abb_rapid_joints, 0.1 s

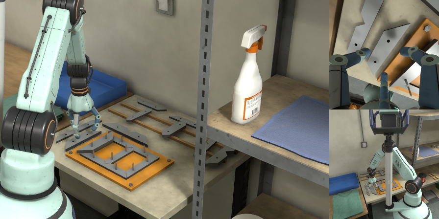R joints -55 35 111 -11 30 132, 239 392 52, -1 2 -100, 39 -92 -2, 69, tips 0 -40 147, 38 22 147, -38 22 146. Torso joints 273. Base. Camera -281 -1295 1059, 40 79 -47, 89 -45 1
MoveAbsJ [-55.4,34.5,111.1,-11.2,29.5,131.7], vmax, fine, tool0;
g_MoveTo 68.8;
Set_thumb [0.0,-39.7,146.9];
Set_index [37.8,22.1,146.7];
Set_middle [-37.7,22.0,146.4];
Set_torso [272.6];
Set_base [0.0,0.0,0.0];

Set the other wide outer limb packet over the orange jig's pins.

MoveAbsJ [-55.2,34.8,111.3,-11.3,29.1,131.6], vmax, fine, tool0;
g_MoveTo 68.5;
Set_thumb [0.0,-39.4,146.9];
Set_index [37.7,22.5,146.6];
Set_middle [-37.5,22.6,146.5];
Set_base [0.0,-0.1,0.0];
